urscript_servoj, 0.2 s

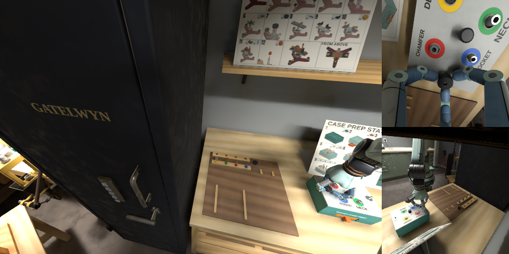R joints 32 38 89 4 48 157, 464 -300 949, 0 0 -100, -98 21 0, 29, tips 0 -23 133, 20 11 133, -20 11 133. Torso joints 305. Base. Camera 53 227 1567, 74 15 -65, 20 -98 0
servoj([0.5652, 0.6615, 1.5565, 0.0680, 0.8401, 2.7480])
rq_move(203)
set_thumb([0.000, -0.023, 0.133])
set_index([0.020, 0.011, 0.133])
set_middle([-0.020, 0.011, 0.133])
set_torso([0.305])
set_base([0.000, 0.000, 0.0000])

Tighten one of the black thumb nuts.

servoj([0.5655, 0.6611, 1.5574, 0.0690, 0.8389, 2.2934])
set_index([0.020, 0.012, 0.133])
set_middle([-0.019, 0.011, 0.132])
set_base([0.000, 0.000, -0.0001])
